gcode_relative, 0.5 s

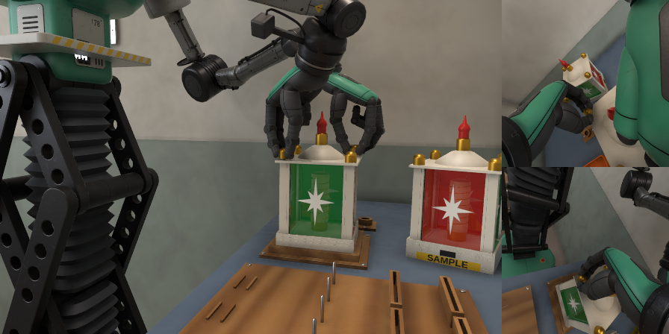R 372 27 974, 0 1 -100, -69 72 1, 9, tips 16 33 124, 24 57 125, 7 56 125, -10 43 56, -22 42 51. L 475 130 973, 2 0 -100, -99 14 -2, 9, tips 16 -33 124, 24 -56 125, 6 -57 125, -10 -43 56, -22 -42 51. Base. Camera 523 -604 1028, -31 94 -13, 95 31 0

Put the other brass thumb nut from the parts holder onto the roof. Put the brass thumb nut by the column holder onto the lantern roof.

T1 G91 G1 X0.0 Y0.0 Z0.0 A0.0 B0.0 C0.0 S0.0
T2 G91 G1 X-0.2 Y1.1 Z-3.2 A0.0 B0.0 C0.0 S0.0
T2 M100 (thumb) 0.6 0.3 0.8
T2 M100 (index) 0.2 -0.3 0.6
T2 M100 (middle) -0.7 0.0 -0.2
